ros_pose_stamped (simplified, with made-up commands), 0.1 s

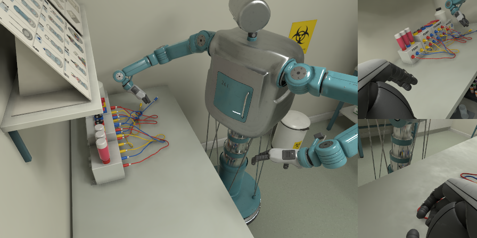R 267 -504 78, -49 -10 -87, -1 99 -11, 11, tips 17 29 107, 17 66 108, 6 44 74. L 292 327 249, -18 -33 -93, -64 76 -15, 96, tips 15 12 123, 21 -106 124, 4 -106 125. Base. Camera 954 572 978, -51 -58 -64, -75 66 0
right_pose: {position: {x: 0.2669, y: -0.5036, z: 0.0784}, orientation: {x: -0.011, y: -0.966, z: 0.054, w: 0.252}}
right_gripper: {position: 0.0111}
right_thumb: {thumb_x: 0.0173, thumb_y: 0.0286, thumb_z: 0.1067}
right_index: {index_x: 0.0173, index_y: 0.0659, index_z: 0.1080}
right_middle: {middle_x: 0.0063, middle_y: 0.0435, middle_z: 0.0739}
left_pose: {position: {x: 0.2920, y: 0.3271, z: 0.2488}, orientation: {x: 0.324, y: -0.926, z: 0.131, w: 0.141}}
left_gripper: {position: 0.0960}
left_thumb: {thumb_x: 0.0152, thumb_y: 0.0120, thumb_z: 0.1231}
left_index: {index_x: 0.0212, index_y: -0.1057, index_z: 0.1242}
left_middle: {middle_x: 0.0041, middle_y: -0.1062, middle_z: 0.1253}
base: {forward: 0.0000, left: 0.0000, turn_left: 0.000}

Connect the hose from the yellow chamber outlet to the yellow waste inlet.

right_pose: {position: {x: 0.2799, y: -0.5248, z: 0.0634}, orientation: {x: 0.160, y: -0.953, z: 0.100, w: 0.235}}
right_gripper: {position: 0.0110}
right_thumb: {thumb_x: 0.0175, thumb_y: 0.0287, thumb_z: 0.1067}
right_index: {index_x: 0.0175, index_y: 0.0657, index_z: 0.1081}
right_middle: {middle_x: 0.0063, middle_y: 0.0436, middle_z: 0.0741}
left_pose: {position: {x: 0.2920, y: 0.3272, z: 0.2491}, orientation: {x: 0.324, y: -0.926, z: 0.132, w: 0.141}}
base: {forward: 0.0001, left: 0.0000, turn_left: 0.000}
